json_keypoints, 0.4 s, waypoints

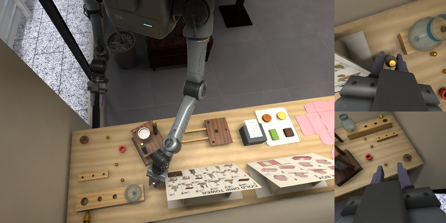R 357 -166 226, 79 18 -59, 28 -95 9, 36. L 615 284 107, 50 0 -87, 0 -100 0, 31. Base. Camera 667 372 1164, -40 -15 -90, -37 93 0
{"right": {"points": [262.9, -187.6, 296.6, 349.5, -139.3, 223.4, 365.3, -192.7, 228.3]}, "left": {"points": [555.0, 284.4, 210.9, 615.2, 258.8, 107.2, 615.2, 309.3, 107.0]}, "base": [0.0, 0.0, 0.000]}

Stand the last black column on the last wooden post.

{"left": {"points": [555.1, 284.4, 218.0, 615.3, 268.7, 114.2, 615.3, 299.2, 114.1]}, "base": [-0.1, 0.0, 0.000]}
